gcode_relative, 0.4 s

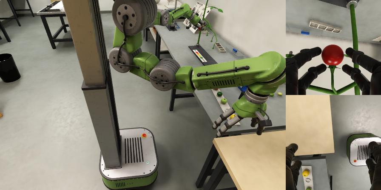R 427 -419 974, 0 0 -100, -100 4 0, 126, tips 18 -74 147, 18 74 147, -18 74 147, -18 -74 147. L 705 654 1008, 78 24 -57, -29 96 0, 44, tips 19 30 146, 18 -30 147, -18 -21 147, -18 26 147. Base. Camera 48 -768 1456, 8 77 -63, 99 -10 -1

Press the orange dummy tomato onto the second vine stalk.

T2 G91 G1 X-3.2 Y-1.0 Z0.1 A0.0 B0.0 C0.0 S43.4
T2 M100 (middle) 0.0 -4.4 -0.1
T2 M100 (ring) 0.0 2.7 -0.2
